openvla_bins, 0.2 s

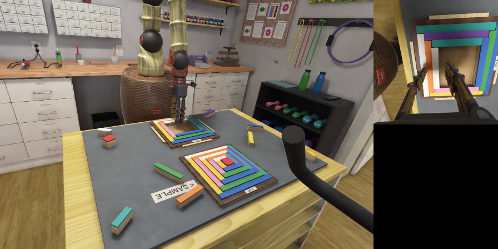R -53 -37 994, -9 90 44, 49 42 -76, 53. Base. Camera 1322, 9 -89 -44

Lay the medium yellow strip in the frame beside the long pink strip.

140 124 122 129 122 125 123 128 128 128
